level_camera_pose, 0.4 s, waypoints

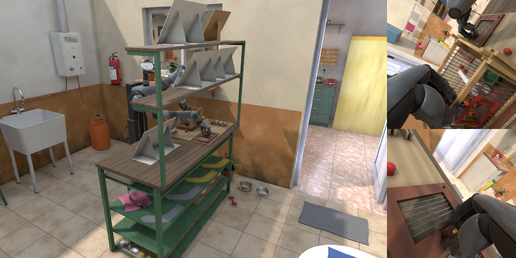R 116 919 2224, 0 100 0, 100 0 2, 16, tips 16 32 123, 25 65 124, 6 64 123, -13 40 61. L -97 763 2542, 24 94 23, -83 8 55, 5, tips 17 -35 123, 24 -57 125, 6 -56 125, -14 -43 56. Base. Camera 1857, 0 36 93, 100 0 0
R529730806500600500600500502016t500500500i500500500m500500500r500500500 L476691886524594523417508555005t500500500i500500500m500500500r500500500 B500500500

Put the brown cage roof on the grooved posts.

R529723807500600500600500502002t504526490i499484494m500488495r500501497 L480680886522595523414507550016t500504500i501494500m500493500r500502507
